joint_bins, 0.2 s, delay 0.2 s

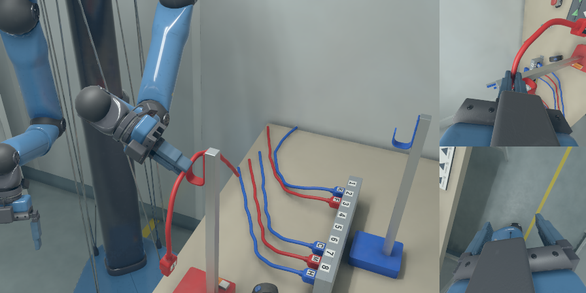R joints 25 -14 127 3 -94 -9, 385 -341 191, 33 -9 -94, -26 -97 0, 94. L joints -40 36 95 -65 -107 -50, 601 27 469, 60 63 -49, -48 -21 -85, 10. Torso joints 806. Base. Camera 1347 -236 1051, -75 35 -56, 41 91 1

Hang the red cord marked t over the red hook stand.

128 128 128 128 128 128 255 128 123 124 130 132 136 0 128 128 128 128
